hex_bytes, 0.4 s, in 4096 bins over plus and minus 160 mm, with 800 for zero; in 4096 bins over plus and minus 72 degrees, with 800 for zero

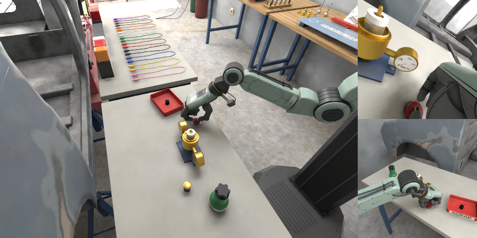R 75 629 584, 1 100 0, -100 1 3, 10, tips 22 35 128, 24 77 131, 8 52 90, -13 48 80. Camera 642, 0 73 69, 100 0 0

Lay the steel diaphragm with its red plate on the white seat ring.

7FE806806800800800F8E8008418008057C6806800800800800800800
